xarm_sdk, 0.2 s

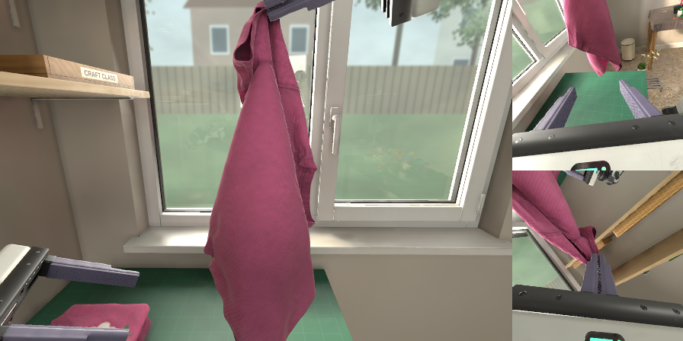R 483 -24 1472, 27 92 -27, -59 38 71, 3. L 447 192 1076, 32 -85 -42, -95 -30 -11, 90. Base. Head 0 15. Camera 164 0 1354, 97 0 -26, 0 -100 0
right.set_servo_cartesian([483.2, -23.8, 1472.2, 110.6, 40.8, 177.2])
right.set_gripper_position(18)
left.set_servo_cartesian([446.8, 192.1, 1076.2, -165.3, -64.2, -85.5])
left.set_gripper_position(598)
base.move(0.0, 0.0, 0.0)
head.move(-0.1, 15.0)

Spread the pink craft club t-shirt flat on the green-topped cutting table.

right.set_servo_cartesian([477.3, -24.0, 1451.2, 110.6, 40.8, 182.8])
right.set_gripper_position(0)
left.set_servo_cartesian([456.1, 190.2, 1074.3, -168.9, -64.6, -83.3])
left.set_gripper_position(564)
base.move(-0.1, 0.0, 0.0)
